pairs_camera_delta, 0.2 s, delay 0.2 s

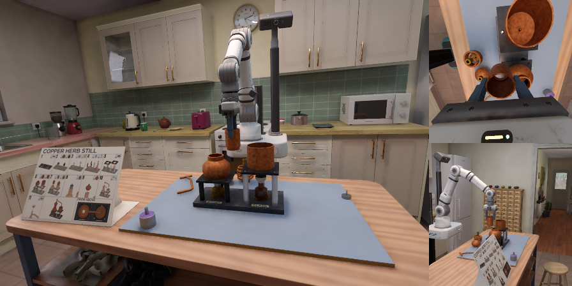R 70 -39 846, 7 98 20, -28 22 -94, 57. Base. Camera 402, -7 -98 -20

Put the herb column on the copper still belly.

position x=-69 y=-7 z=-48 rotation rx=-0.1 ry=-0.1 rz=+0.2 grip=-10
